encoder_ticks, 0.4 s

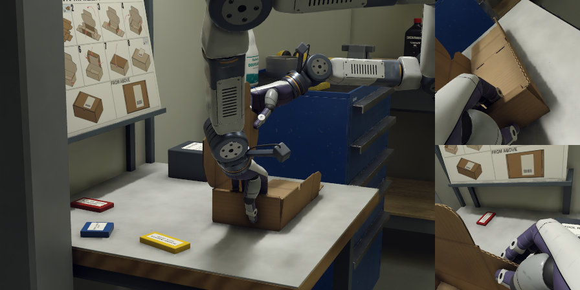R joints 19 46 -35 106 69 -35 36, 526 -118 167, -4 75 -66, 99 10 5, 0, tips 16 39 125, 22 53 126, 4 53 125, -12 51 122, -27 49 110. L joints 87 35 -143 97 5 14 57, 427 124 29, 0 -9 -100, -2 100 -9, 4, tips 16 -40 122, 21 -59 124, 4 -59 124, -13 -61 121, -27 -62 109. Torso joints 802. Base. Camera -64 1410 477, 40 -89 -22, -91 -41 1
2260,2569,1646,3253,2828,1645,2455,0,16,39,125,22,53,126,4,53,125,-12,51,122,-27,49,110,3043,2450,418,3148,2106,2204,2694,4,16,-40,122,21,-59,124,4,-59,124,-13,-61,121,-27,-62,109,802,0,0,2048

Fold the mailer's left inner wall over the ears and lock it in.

2262,2568,1644,3248,2831,1645,2450,0,13,49,121,20,42,122,4,54,125,-12,50,121,-28,50,109,3088,2361,370,3161,1724,2138,3156,0,18,-63,112,20,-46,120,4,-53,122,-13,-58,120,-27,-62,110,801,0,0,2048
